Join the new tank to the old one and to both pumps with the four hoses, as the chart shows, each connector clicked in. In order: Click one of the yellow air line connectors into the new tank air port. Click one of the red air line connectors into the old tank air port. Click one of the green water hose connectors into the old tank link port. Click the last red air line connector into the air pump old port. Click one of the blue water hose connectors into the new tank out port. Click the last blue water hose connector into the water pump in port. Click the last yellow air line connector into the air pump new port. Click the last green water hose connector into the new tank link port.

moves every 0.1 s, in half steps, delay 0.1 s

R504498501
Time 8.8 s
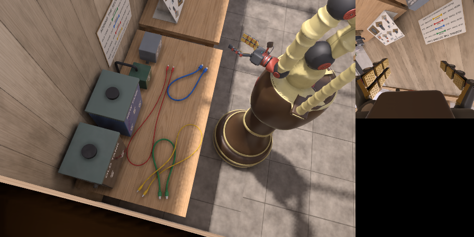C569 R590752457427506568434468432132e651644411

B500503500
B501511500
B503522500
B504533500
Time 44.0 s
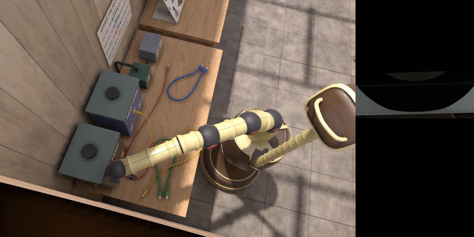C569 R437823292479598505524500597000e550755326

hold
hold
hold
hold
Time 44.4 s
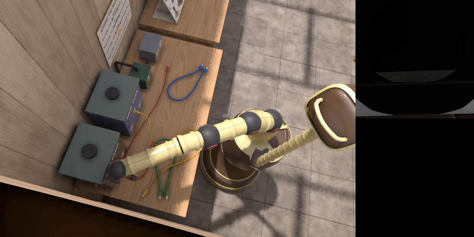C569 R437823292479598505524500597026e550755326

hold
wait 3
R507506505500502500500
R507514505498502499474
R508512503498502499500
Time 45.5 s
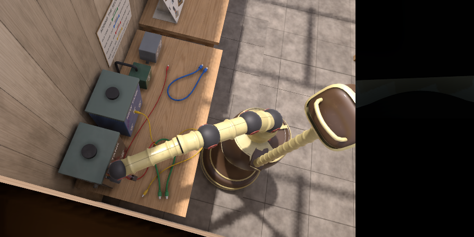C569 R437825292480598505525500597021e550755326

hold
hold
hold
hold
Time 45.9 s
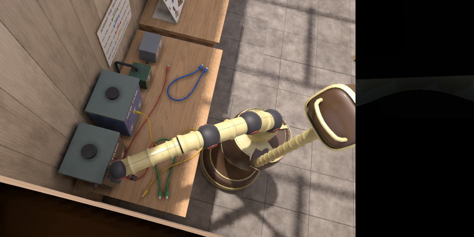C569 R437825292480598505525501597014e550755326

hold
hold
R501496504501502503500
R496494505
R492494506
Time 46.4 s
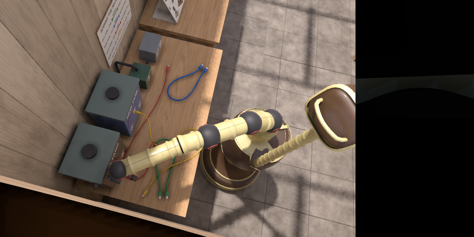C569 R437825292479598505525500597014e550754326

R489492507501500504500
hold
hold
R499494504499500502500
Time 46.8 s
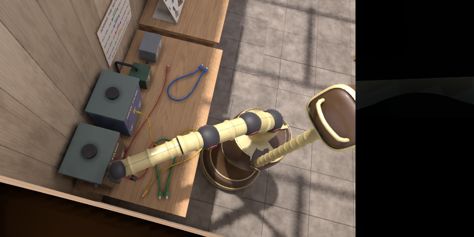C569 R437825292480598505525500597014e549756326

R506496502
R508498503
R508498503500502500500
hold
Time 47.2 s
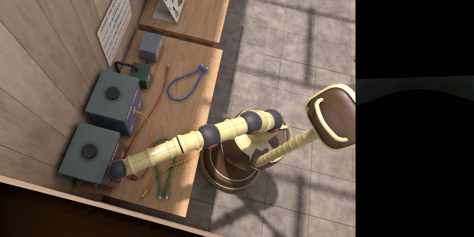C569 R437825292479598504524501597014e550754327

hold
hold
R507498504502500501513
hold
hold
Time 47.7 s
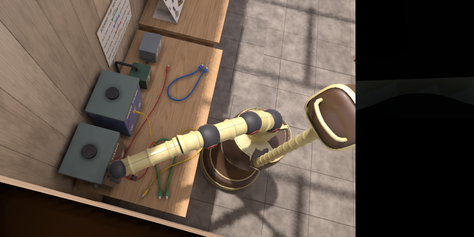C569 R437825292479598505525501597014e550754326

R508496503
hold
hold
R513486498
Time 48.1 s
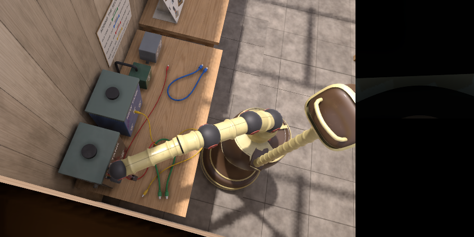C569 R437825292480598505525500597027e550754326

R527468495501500504500
R544448490503496510500
R562438485504486514500
R570446482504476518500
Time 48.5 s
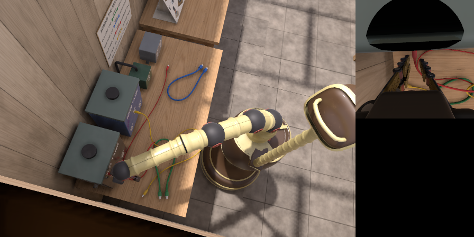C569 R442821291477597506524500597027e556746327

R565474482502460520500
R555502483500448519500
R548516485500444519500
R548516483498442518500
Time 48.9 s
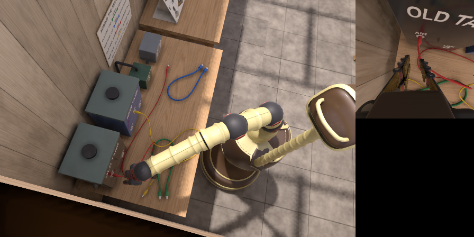C569 R454815287462593499498500600027e574728330

R553514480495440515500
R555514481494440511500
R555516481495440507500
R553520480497440501503
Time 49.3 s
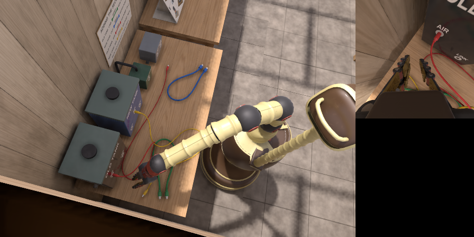C569 R464819282456587480457499590027e585720336

R553522480499438497500
R555524481503438492500
R555524481508438490500
R555526481512440489500
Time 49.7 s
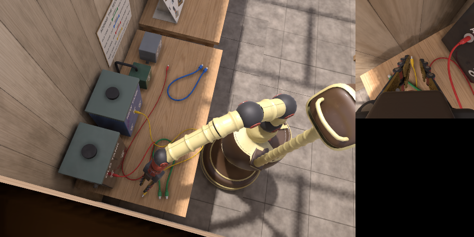C569 R475825278469588464423499563027e586721339

R553526482516440491500
R553526482518442491500
R550522483519446494500
R544520488516454495500
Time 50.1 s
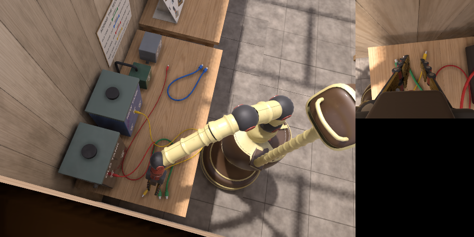C569 R486831275490593465403499526030e582724336

R532514494511468498500
R518506496507480498500
R511500498504488499500
R507500498
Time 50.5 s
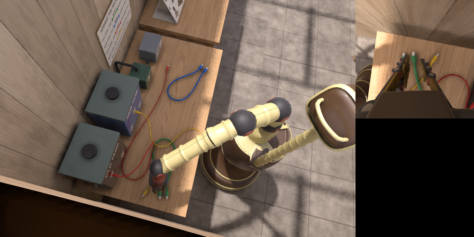C569 R492835273499596473400500500030e580726333

hold
R504498501500500500500
hold
hold
hold
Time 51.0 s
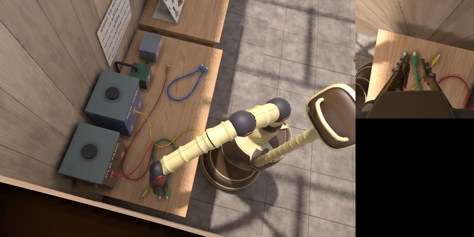C569 R493836272500596474400500498030e580727332

hold
R502496501
R500496500
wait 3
R504512506500498500500
R503532510
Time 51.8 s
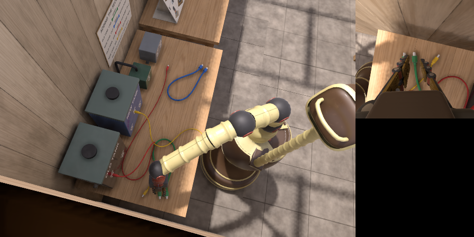C569 R492836272500596474400500498030e580727332

R502554513500498500500
R502560513
R505558510
R505546504
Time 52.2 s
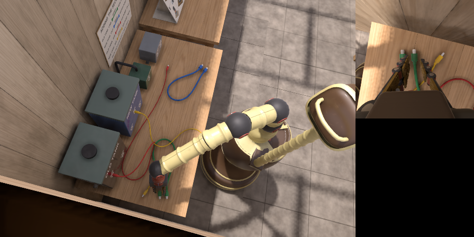C569 R492848275501597474400500496030e577731332

R502532501
R502524501
R504512501
hold
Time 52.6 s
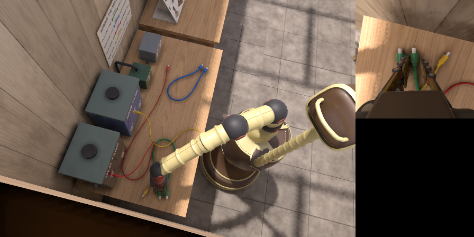C569 R492855275501597474400500496030e575735331

R504496501500498500470
hold
hold
hold
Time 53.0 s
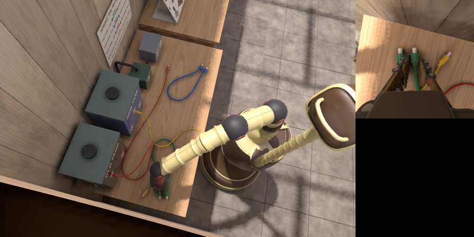C569 R493855275501597474400500496030e575735331

hold
R502496501
hold
hold
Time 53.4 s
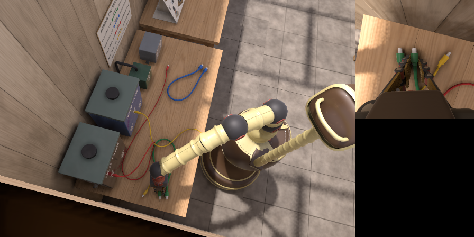C569 R493855275501597474400500496021e575735331

hold
hold
hold
hold
R502472501500506500500
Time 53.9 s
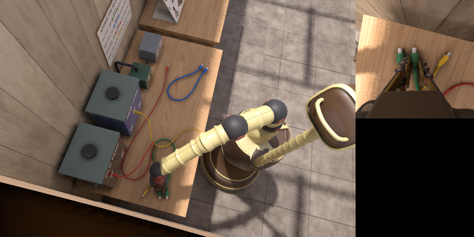C569 R493855275501597474400500496021e574735331

R501446503497512501500
R495416507496524501500
R490408518492534499500
R477424530487544502500
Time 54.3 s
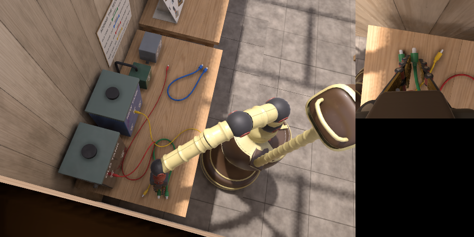C569 R492843276497596472400500508021e578730333

R470454543482550504500
R466472550481554506500
R463470553482556509500
R463470553486556510500
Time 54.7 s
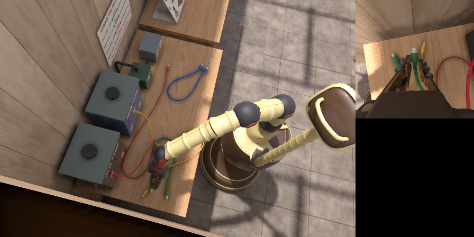C569 R485834284483591463410500543021e584723340

R465468553488558511500
R464468555493558508500
R463466557499558504500
R461466557503558499500
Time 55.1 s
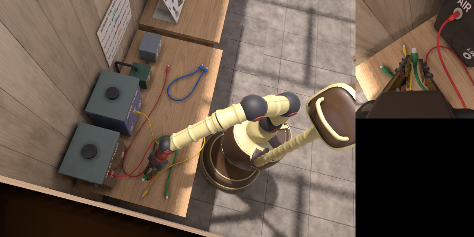C569 R477828296462587467435501576021e590718346

R462466555506560496500
R464464555508558490500
R466462556507558486500
R466466556506556483500
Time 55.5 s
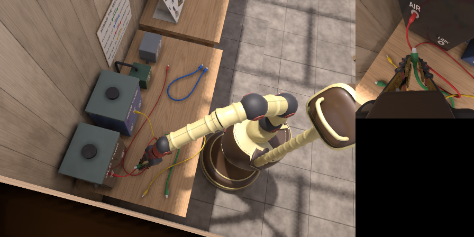C569 R469822307458590486471501596021e589714345

R467476554506554483500
R470506545503548484500
R474536533503540486500
R480562521501528490500
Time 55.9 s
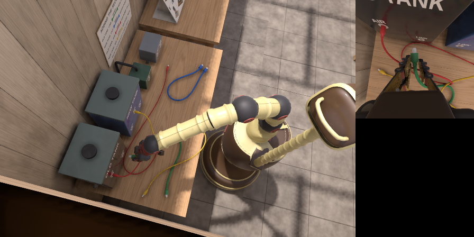C569 R462821317467594502508501600021e581718344

R486570510500518494500
R492576506499514496500
R494574506499512497500
R494558504499508497500
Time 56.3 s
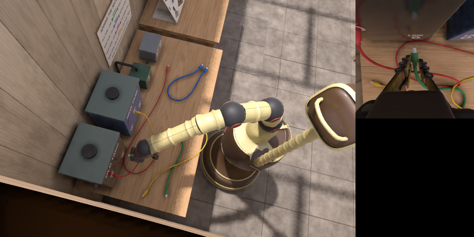C569 R458836319473596506522500598021e571727342

R497538503499506497500
R499518502
R501510503
hold
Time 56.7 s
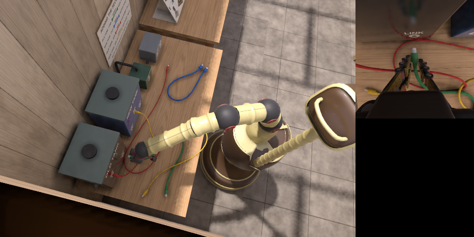C569 R457844319475597507525500597021e566732341

hold
hold
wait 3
R488498504
R473498510
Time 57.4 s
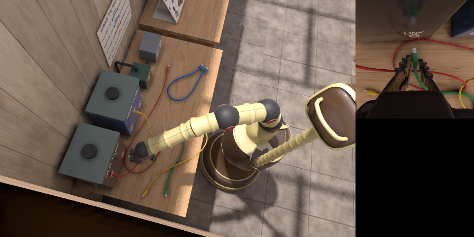C569 R457845320475597507525500597021e566733341

R466498512
R471496511
R476494509
R480494508
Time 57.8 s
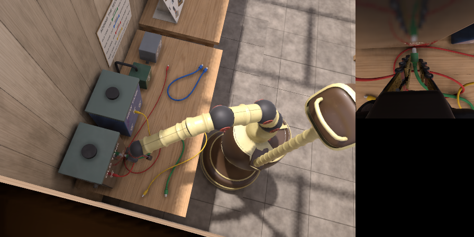C569 R450845321475597507525500597021e561737341

R481494506501502503500
R478494507501500504500
R472494507
R472492507500500506500
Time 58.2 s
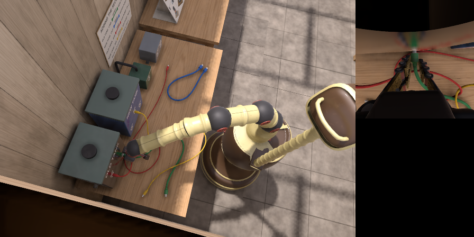C569 R447845322475597507526499597021e559739341

R474492508
hold
hold
R496496501501500504500
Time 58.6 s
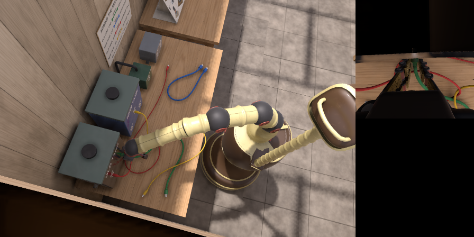C569 R445845323476597507525499597021e557741342

R507498498499500502500
R511498498
hold
hold
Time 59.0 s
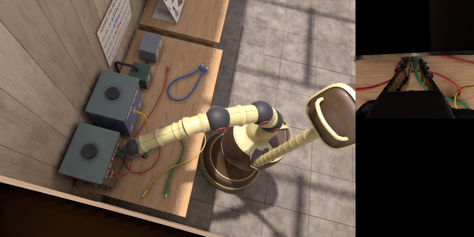C569 R445845323475597507525500597021e558740342

hold
hold
R504494499500500500500
hold
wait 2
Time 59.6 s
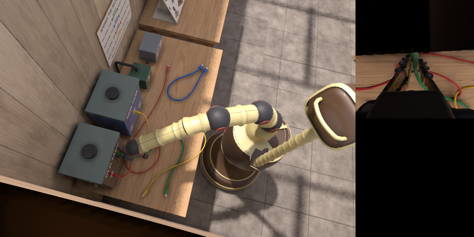C569 R446845323475597507525500597021e559739342

R506494500500500500510
hold
hold
hold
hold
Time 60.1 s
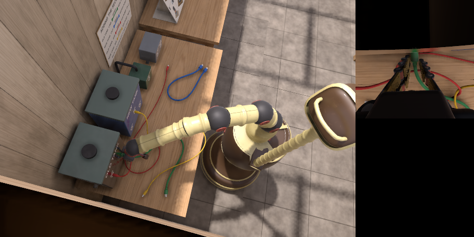C569 R446845323475597507525500597027e559739342

hold
R506490500
R520470496
R536444493501502504500
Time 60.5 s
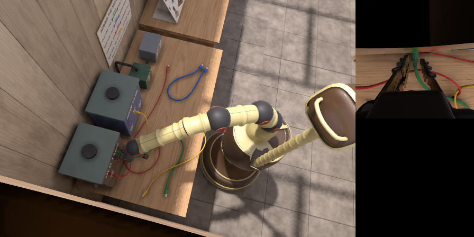C569 R446845323475597507525500597031e559739342

R551416499503504510500
R556406521504508512500
R554422563504520512500
R548448601505530510500
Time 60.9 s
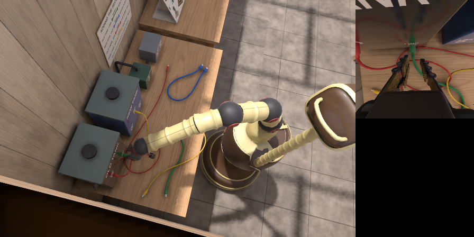C569 R455830323469595509528500596031e571726343

R540470622506534508500
R537474627506534508500
R538476629506534508500
R538474629507536509500
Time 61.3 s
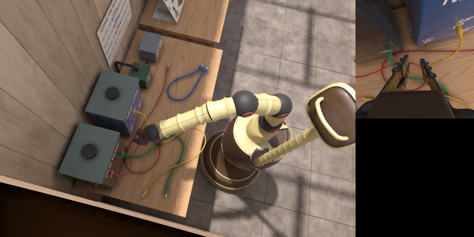C569 R464823346465592519548500587031e582716351

R538476629507536509500
R538478628508536507500
R538482629509536505500
R538488629508536503500
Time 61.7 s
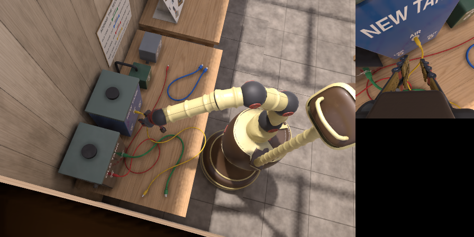C569 R471818373465589531568501573031e590712358

R537492631504536501500
R540498630503536499496
R540504630499538497500
R538510628497538497500
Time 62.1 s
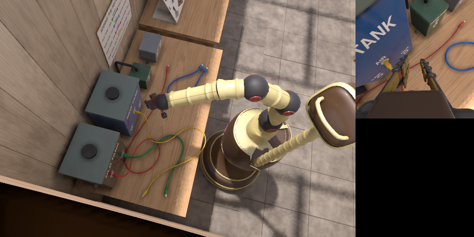C569 R479817399474587541584500554031e592712366

R538514628493536495500
R539520626491534495500
R539526626489534496500
R538530623486534497500
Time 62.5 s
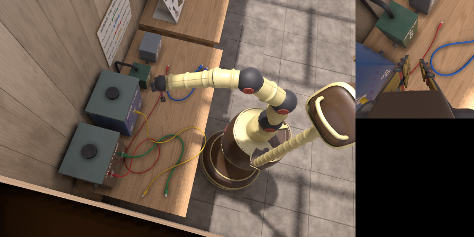C569 R486821426487590541595500530027e588714376

R538530623486534497500
R538528623486534497500
R539530621485536499500
R537528619485534501500
